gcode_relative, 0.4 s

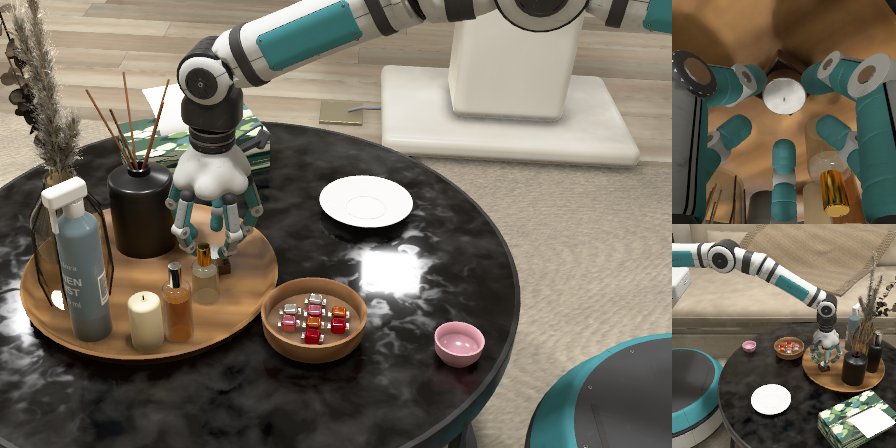R 784 -131 64, 3 0 -100, 0 100 0, 48, tips 0 -32 147, 30 -10 147, 19 26 147, -19 26 147, -30 -10 147. Camera 608 820 762, 0 -82 -57, -100 -4 4

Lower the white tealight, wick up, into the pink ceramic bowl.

G91 G1 X-0.6 Y0.0 Z-17.2
